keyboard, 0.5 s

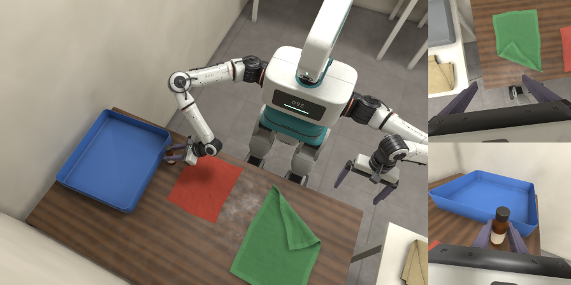R -242 1285 653, -83 53 16, 18 0 98, 41. L 483 1057 376, -9 98 -18, -89 0 45, 128. Base. Camera 1371, -2 87 48, 100 2 0

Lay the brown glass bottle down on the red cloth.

R> d7 r16 s6 k2 e1 l5 x10
